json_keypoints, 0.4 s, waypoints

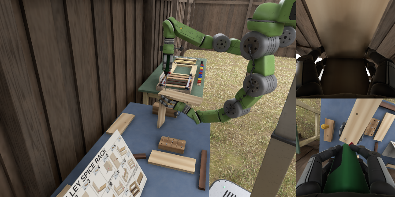R 584 155 421, 0 2 -100, -66 75 2, 18, tips 18 -17 145, 18 17 145, -18 18 146, -18 -18 145. L 568 174 236, 90 23 38, -25 97 0, 93, tips 18 54 147, 18 -55 147, -18 -55 147, -18 54 147. Base. Camera -143 1146 790, 60 -67 -43, -74 -67 3
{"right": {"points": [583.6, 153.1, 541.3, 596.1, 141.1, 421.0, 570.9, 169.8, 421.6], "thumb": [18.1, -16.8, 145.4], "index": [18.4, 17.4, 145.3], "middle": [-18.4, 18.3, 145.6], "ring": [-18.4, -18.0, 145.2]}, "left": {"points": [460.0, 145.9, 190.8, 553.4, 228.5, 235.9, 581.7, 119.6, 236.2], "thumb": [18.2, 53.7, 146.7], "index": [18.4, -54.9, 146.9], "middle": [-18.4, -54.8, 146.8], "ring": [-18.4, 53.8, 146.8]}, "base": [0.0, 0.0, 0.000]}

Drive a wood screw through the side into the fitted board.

{"right": {"points": [583.5, 151.8, 542.4, 590.9, 145.6, 422.2, 575.8, 162.8, 422.6], "thumb": [16.3, 12.4, 129.4], "index": [22.4, -24.6, 116.3], "middle": [-14.4, -23.7, 119.6], "ring": [-14.4, 23.0, 120.2]}, "left": {"points": [460.0, 146.1, 190.5, 555.5, 221.6, 235.0, 580.1, 126.9, 235.3], "thumb": [18.4, 6.5, 136.8], "index": [18.4, 12.6, 126.0], "middle": [-18.4, 13.3, 125.0], "ring": [-18.4, -13.4, 124.9]}, "base": [0.1, 0.1, 0.000]}
